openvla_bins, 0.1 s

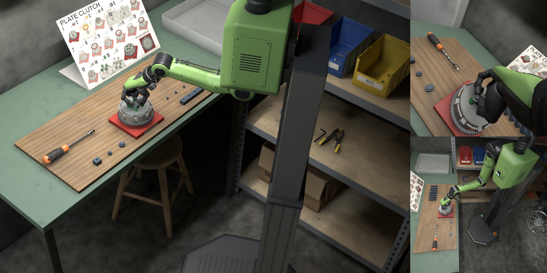R -254 -120 2076, -4 72 69, -94 -27 23, 0, tips 11 36 106, 26 53 108, 7 44 70, -10 42 62. Base. Camera 2317, 4 -73 -69

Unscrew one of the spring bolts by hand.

128 128 128 128 128 128 6 131 127 128 127 130 128 128 128 128 128 128 128 128 128 128
